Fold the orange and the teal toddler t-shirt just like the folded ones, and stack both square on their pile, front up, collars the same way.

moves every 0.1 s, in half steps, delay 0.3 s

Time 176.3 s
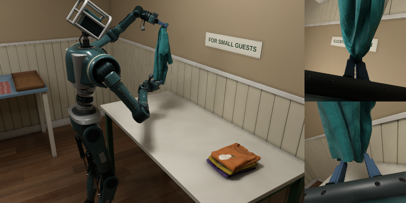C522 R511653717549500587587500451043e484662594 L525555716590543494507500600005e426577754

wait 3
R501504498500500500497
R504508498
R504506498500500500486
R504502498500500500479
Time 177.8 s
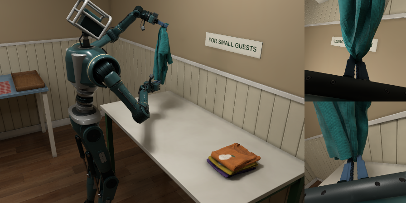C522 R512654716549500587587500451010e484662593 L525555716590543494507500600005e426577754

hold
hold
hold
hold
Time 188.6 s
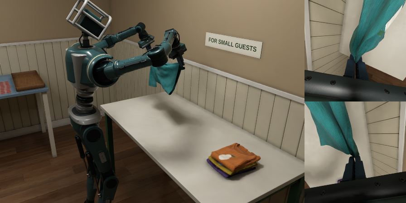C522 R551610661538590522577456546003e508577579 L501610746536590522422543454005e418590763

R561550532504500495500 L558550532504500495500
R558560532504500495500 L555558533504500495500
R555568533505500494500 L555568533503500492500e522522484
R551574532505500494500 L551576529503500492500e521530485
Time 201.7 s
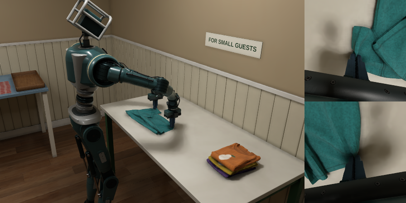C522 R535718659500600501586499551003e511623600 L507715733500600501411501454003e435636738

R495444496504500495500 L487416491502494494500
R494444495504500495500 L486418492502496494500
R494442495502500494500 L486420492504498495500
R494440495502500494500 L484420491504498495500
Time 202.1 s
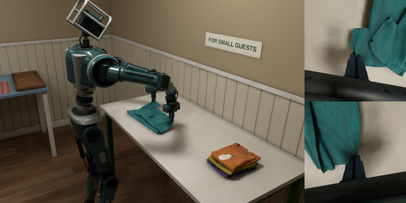C522 R534705659506600504586493551003e513615594 L503695731506600504413507450003e430628749

R492440494504500495500 L485420489502500497500
R490438493504500495500e497464473 L485420489502500497500e493460517
R489436495505500494500 L483420490502500494500e493458517
R489436495502500494500 L481420489502500494500
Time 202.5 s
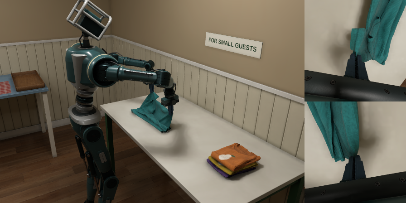C522 R532692658510599506585488551003e514608588 L500677729510599506415512449003e426622755

R490434493502500494500 L481420489504500495500
R490432493504500495500 L481418489504500495500
R489432492504500495500 L481420489504500495500
R487430493504500495500 L481420489504500495500
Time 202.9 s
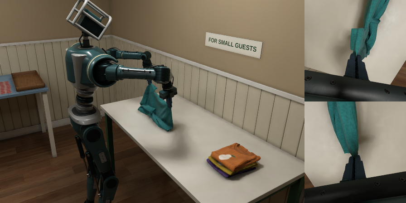C522 R530678656515599508585483550003e513601582 L496659727514599508415516450003e424613759

R486430492502500494500e491466479 L479422488504498495500
R487430491502500494500 L479420488502500494500
R487428491504500495500 L481420489502500494500e497448500
R486426492504500495500 L481418489505500494500e492430501
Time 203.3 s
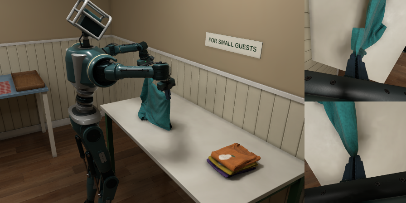C522 R527662655518598511584478550003e511595576 L491641724518598511416521450003e423606761

R486426492502500494500 L481420489506500492500e486420499
R486426492503500492500 L481420489505500489500e481426499
R485424489505500494500 L481420489505500489500e479428495
R485422489504500495500 L481418489505500489500e481436492
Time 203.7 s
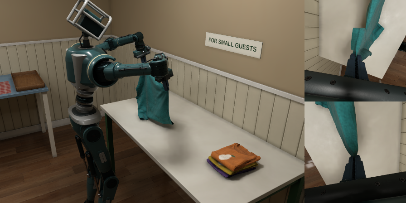C522 R524646653522597513583474549003e509589571 L487623721523596514417527451003e421594762

R483422490502500494500 L481418486507500490500e483442490
R483420490502500494500 L479420488507500490500e478436486
R483418490504500495500 L479420488507500487500e472434485
R483418490505500494500 L479420488507500487500e468436482
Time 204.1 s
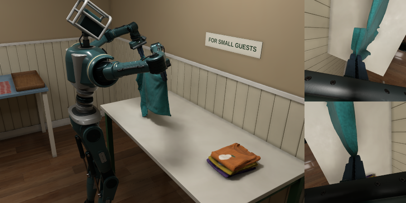C522 R521629651527595516582469548003e506583567 L482606719531593518420536452003e417579761

R484432491 L483434490506500492500e474452484
R489452495502500497500 L487452493505500494500e487472488
R497474498 L495474496e494486495
hold
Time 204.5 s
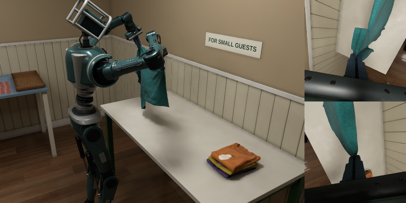C522 R517611649531593519580463547003e503577565 L478588716538589523423545454003e411564758

hold
R500502500
hold
hold
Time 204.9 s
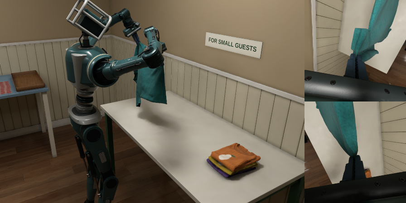C522 R516606648532593519580463547003e502574565 L476584715540588524424547455003e409560756

hold
hold
hold
hold
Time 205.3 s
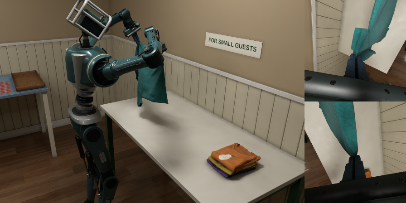C522 R516606648532593519580463547003e502574565 L477584715540588524424547455003e409560756

hold
hold
hold
hold
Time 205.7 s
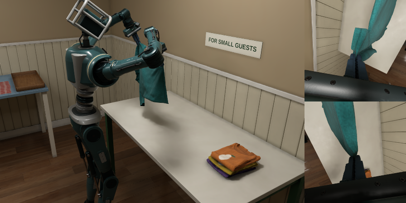C522 R516606648532593519580463547003e502574565 L477584715540588524424547455003e409560756

hold
hold
hold
hold
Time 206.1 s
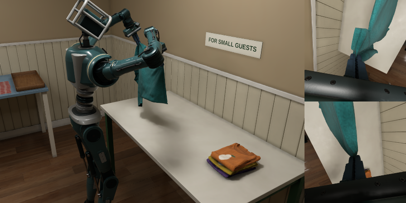C522 R516606648532593519580463547003e502574565 L477584715540588524424547455003e409560756

hold
hold
hold
hold
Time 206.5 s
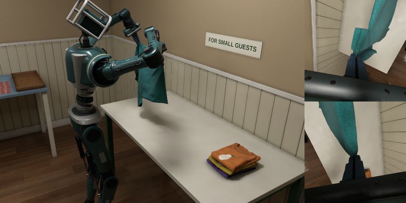C522 R516606648532593519580463547003e502574565 L477584715540588524424547455003e409560756

R478502486 L478504486499500502500e482484497
R453504473498500503500 L455508470496500505500e474476496
R437508464496500505500 L442518458495500506500e480484498
R437516464495500506500 L442530458494500508500
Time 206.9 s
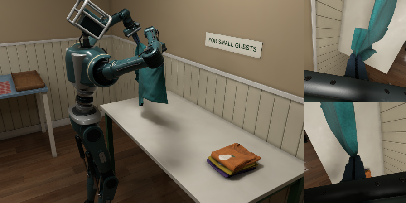C522 R515607648532593519580463547003e502574565 L476584715540589524424546455003e409560756

R458528477495500506500 L458540470493500510500
R480536490496500505500 L479548485495500511500
R502554501 L502560501496500509500
R517568510 L517570510495500506500
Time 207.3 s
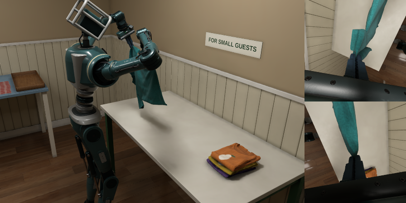C522 R502609640529594517581467548003e499575560 L464589706535591521422541454003e405557756

R526570516e509520504 L527570514
R530564519501500498500 L532564518500500500500
R534558522504500495500 L534560522502500497500e511526508
R538556522504500495500 L538556522e510522507
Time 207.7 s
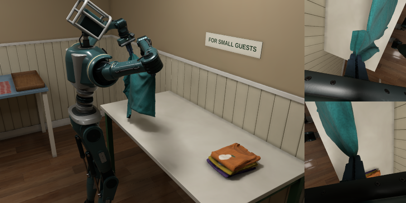C522 R504622641527595516582469548003e501580559 L465603707530594518419534452003e408563758

R541554525504500495500 L540554524502500497500e516534509
R543554526 L543554526502500497500e520544510
R547552527502500497500 L546554528502500497500e517538507
R549550528504500495500 L549552528501500496500
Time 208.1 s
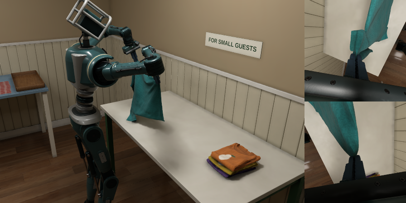C522 R511635646529594517581466548003e503584561 L473616711531593519420536452003e410569760

R549550528504500495500 L547550527502500497500
R549550531504500495500 L548550530502500497500
R549548531504500495500 L549550531502500497500
R549548531504500495500 L548550530502500497500
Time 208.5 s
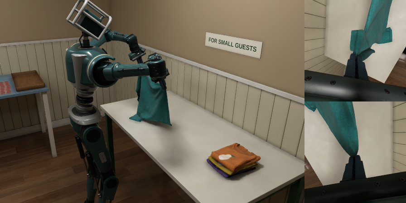C522 R520646651531593518580464547003e507588566 L482627717533593519420538453003e414578762

R551550529504500495500 L549552528501500496500
R549552528504500495500e512520531 L548552530501500496500
R546552528504500495500e511518533 L546552528504500495500
R545550527504500495500e510518534 L546552526504500495500
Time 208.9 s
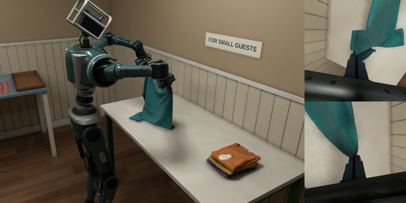C522 R533658659534592520579460547003e510593573 L494639724534592521421540453003e419584762

R546552526504500495500e508526533 L544554524502500494500e511518495
R545552527505500494500 L543552526503500492500e520526490
R545552527503500492500 L545552527505500494500
R545552527503500492500 L544554524504500495500
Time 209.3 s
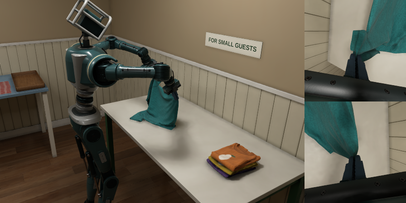C522 R542668664537590522578457546003e512598580 L504649729537590522422543454003e423591760

R547554527505500494500 L545554527505500494500
R546554526505500494500 L545552527505502494500
R545550527504500495500 L543552526502500494500
R546550528504500495500 L545552527502500494500
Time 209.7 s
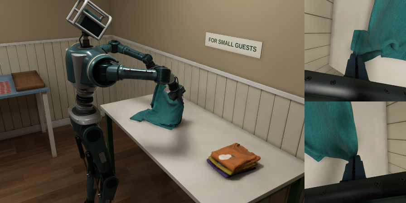C522 R552680670541588524576452545003e514604589 L513661735540588524424547455003e427598758

R548550530505500494500 L546550528505500494500
R549548528506502492500 L547548527506500492500
R549546528506502492500 L547548527504500491500
R549546528504500491500 L548546530503500492500e528532461
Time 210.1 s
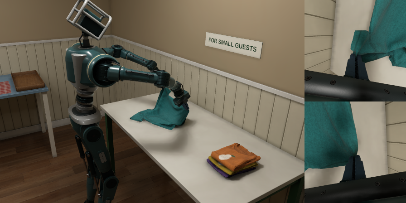C522 R563693677544586527573448544003e514613598 L525674742544586527426552456003e432606753

R541538525503500492500 L541538525505500494500
R532526518504500495500 L530524517504500495500
R516512509 L516512509
hold
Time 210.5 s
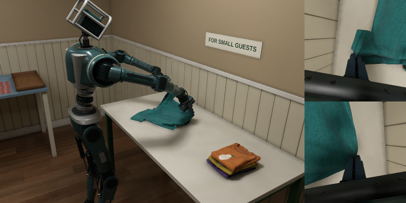C522 R574704683549582529570443542003e511622610 L535685749549582529429557458003e438614746

L501500498501500498500
hold
hold
hold
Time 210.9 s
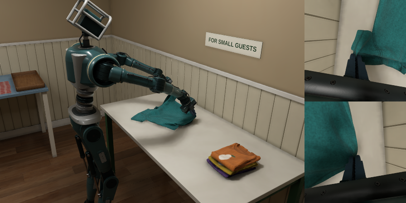C522 R577706685550581530570441541003e508626616 L538688750550581530430558459003e441617741

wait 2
R502500501 L500498500
hold
Re504498501 Le499502504
Re506500495 Le497506508
Re508504489 Le497510508
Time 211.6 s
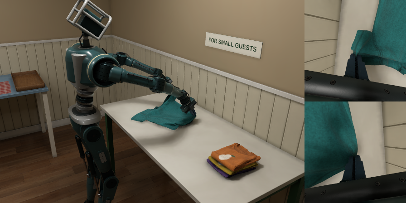C522 R577706685550581530570441541003e508626616 L538687750550581530430559459003e441617741

Re509506487 Le496510509
R500498500e509510487 L500498500e497512510
Re508512486 Le496514509
Re508512486 Le496514509
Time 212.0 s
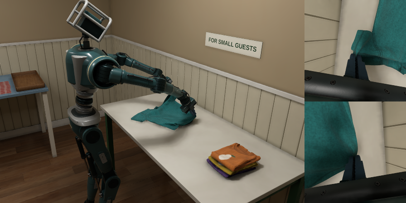C522 R577706685550581530570441541003e509627615 L538687750550581530430559459003e440618743

R500498500e509514487 L502498501e496516509
Re508514486 Le496518509
Re507514487 Le497516508
Re505516489 Le497516508
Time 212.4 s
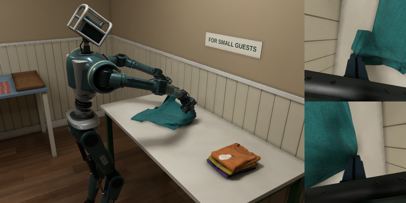C522 R577706685550581530570441541003e511629612 L538687750550581530430559459003e440621745

Re505516489 Le498518506
Re504516491 Le497516508
Re504518491 L500500500e498516506
Re504518491 Le496518505
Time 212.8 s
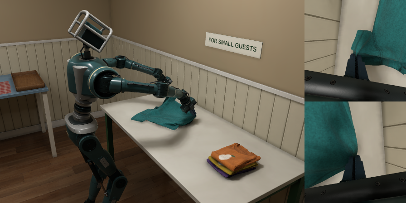C522 R577706685550581530570441541003e513632609 L538687750550581530430559459003e439625746

Re504516491 Le498520506
R502500501e503518492 L502500501e498520503
Re502518494 Le499518502
Re501512496 Le497512500
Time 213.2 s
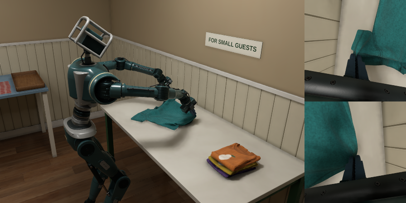C522 R577706685550581530570441541003e513636607 L538687750550581530430559459003e438629747

R500500500
Re501506498 L500502500e499506502
Le500504500
hold
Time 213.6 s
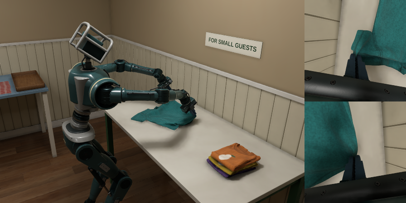C522 R577706685550581530570441541003e514639606 L538687750550581530430559459003e438633748

hold
hold
hold
hold
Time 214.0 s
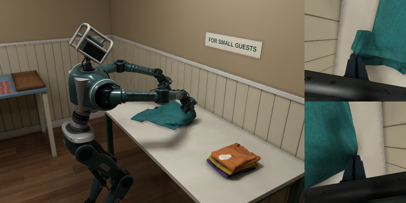C522 R577706685550581530570441541003e514640605 L538687750550581530430559459003e438633748

hold
B504495500
B511487500
B517479500
B521475500
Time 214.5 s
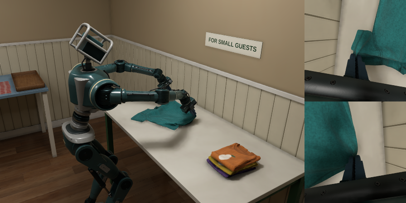C522 R577706685550581530570441541003e514640605 L538687750550581530430559459003e438633748

B520476500
B516480500
B510488500
hold
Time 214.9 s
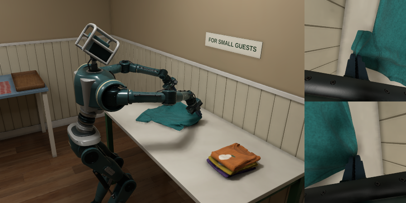C522 R588706681550581530570441541003e524640602 L550687746550581530430559459003e447633744

L499498502498500499500
hold
hold
hold
